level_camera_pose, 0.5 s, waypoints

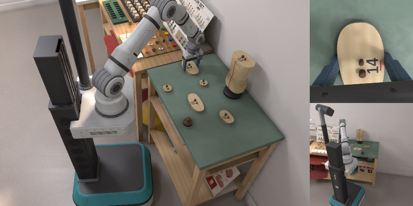R 233 1142 1278, 0 100 0, -92 0 -38, 75. Base. Camera 1156, 1 76 65, 100 -1 0
R558785569500600500408500462075 B500500500

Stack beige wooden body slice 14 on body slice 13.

R573743556500600500407500462064
